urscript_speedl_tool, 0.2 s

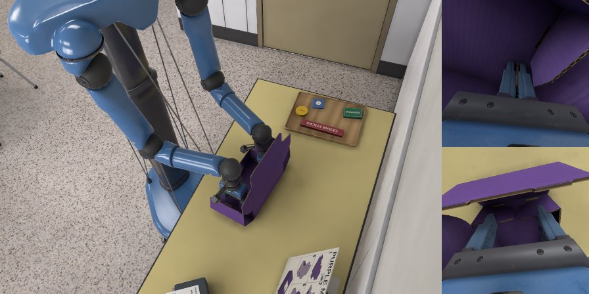R -90 1344 709, 0 100 0, -83 -1 55, 72. L 53 1412 887, 12 99 -7, 33 3 94, 7. Base. Camera 2189, -9 81 58, 99 11 0

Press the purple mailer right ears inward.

speedl(in_tool([0.000, 0.000, 0.000, 0.00, 0.00, 0.00]), a=5) # right
rq_move(58) # right
speedl(in_tool([0.002, -0.001, -0.003, -0.02, -0.01, 0.01]), a=5) # left
rq_move(178) # left
set_base([0.000, 0.000, 0.00])
